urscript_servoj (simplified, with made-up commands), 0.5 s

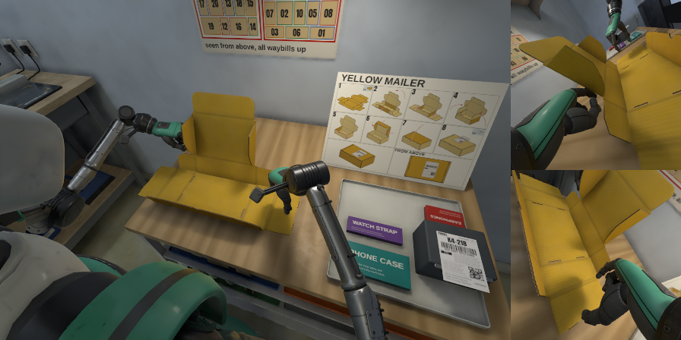R joints 26 55 -14 123 65 -74 -4, 470 -211 848, -1 -1 -100, 75 66 -1, 46, tips 14 5 124, 15 88 124, 6 43 74, -10 40 66, -22 39 59. L joints 45 28 -13 79 84 -82 -62, 586 171 838, 10 -34 -94, -27 90 -35, 0, tips 33 -78 95, 29 -110 121, 5 -40 64, -10 -38 59, -22 -37 55. Torso joints 190. Base. Camera 102 -327 1392, 61 30 -73, 35 -93 -9
right: servoj([0.4526, 0.9575, -0.2427, 2.1471, 1.1334, -1.2972, -0.0699])
right: rq_move(132)
right: set_thumb([0.014, 0.005, 0.124])
right: set_index([0.015, 0.088, 0.124])
right: set_middle([0.006, 0.043, 0.074])
right: set_ring([-0.010, 0.040, 0.066])
right: set_little([-0.022, 0.039, 0.059])
left: servoj([0.7890, 0.4913, -0.2206, 1.3872, 1.4630, -1.4332, -1.0795])
left: rq_move(255)
left: set_thumb([0.033, -0.078, 0.095])
left: set_index([0.029, -0.110, 0.121])
left: set_middle([0.005, -0.040, 0.064])
left: set_ring([-0.010, -0.038, 0.059])
left: set_little([-0.022, -0.037, 0.055])
set_torso([0.190])
set_base([0.000, 0.000, 0.0000])

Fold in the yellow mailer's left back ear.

right: servoj([0.6568, 0.8250, -0.4144, 2.0376, 1.2834, -1.3984, -0.3948])
right: rq_move(130)
right: set_thumb([0.015, 0.004, 0.123])
right: set_index([0.015, 0.090, 0.124])
right: set_little([-0.021, 0.039, 0.059])
left: servoj([0.7977, 0.4929, -0.2254, 1.3698, 1.4566, -1.4351, -1.0910])
left: set_index([0.029, -0.109, 0.121])
left: set_middle([0.005, -0.040, 0.065])
left: set_ring([-0.010, -0.037, 0.059])
left: set_little([-0.021, -0.037, 0.055])
set_base([0.000, 0.000, -0.0001])
